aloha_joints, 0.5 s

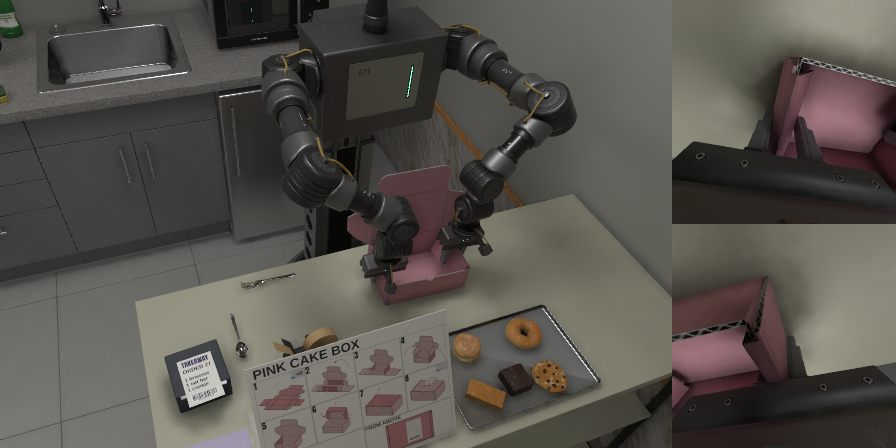R joints 92 14 -122 93 -60 16 -6, 454 -138 22, -28 3 -96, -9 -100 0, 9. L joints 98 6 -126 96 -52 9 -6, 480 71 45, -8 -6 -99, -8 -99 6, 30. Torso joints 791. Base. Camera 1263 -663 1194, -63 31 -71, 39 92 5
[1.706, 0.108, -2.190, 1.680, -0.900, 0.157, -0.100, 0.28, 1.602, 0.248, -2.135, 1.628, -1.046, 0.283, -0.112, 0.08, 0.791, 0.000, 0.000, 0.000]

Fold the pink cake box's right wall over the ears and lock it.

[1.665, 0.037, -2.233, 1.493, -0.974, 0.400, -0.201, 0.15, 1.598, 0.244, -2.137, 1.613, -1.048, 0.305, -0.123, 0.00, 0.791, 0.000, 0.000, 0.000]
